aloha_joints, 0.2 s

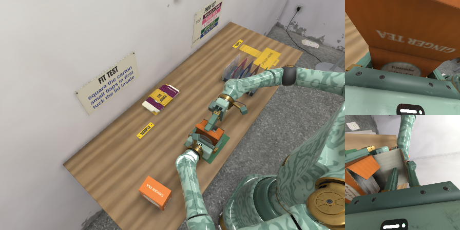R joints 67 17 -71 89 -78 43 -155, 463 143 165, -8 96 -26, -1 26 97, 24. L joints 48 49 -63 95 152 -52 103, 465 95 64, 7 -97 -25, -100 -7 0, 103. Torso joints 318. Base. Camera 320 523 847, 36 -42 -83, -76 -65 0
[0.830, 0.857, -1.097, 1.652, 2.653, -0.899, 1.798, 0.93, 1.164, 0.302, -1.242, 1.561, -1.367, 0.745, -2.704, 0.22, 0.318, 0.000, 0.000, 0.000]

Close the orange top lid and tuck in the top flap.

[0.827, 0.854, -1.097, 1.645, 2.658, -0.904, 1.797, 0.90, 1.261, 0.323, -1.301, 1.590, -1.430, 0.765, -2.578, 0.22, 0.318, 0.000, 0.000, 0.000]
